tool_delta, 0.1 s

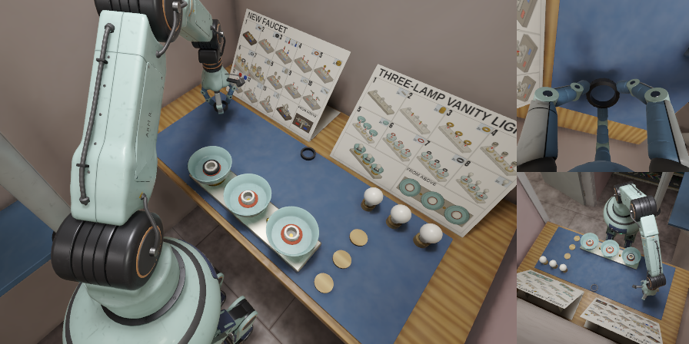R -160 639 732, 0 100 1, -79 0 -61, 44, tips 0 -30 146, 26 15 146, -26 15 146. Base. Camera 743, -4 82 57, 100 4 0

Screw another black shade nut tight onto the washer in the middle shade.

R553522489499501500485t500511496i485491494m515493494 B500500500
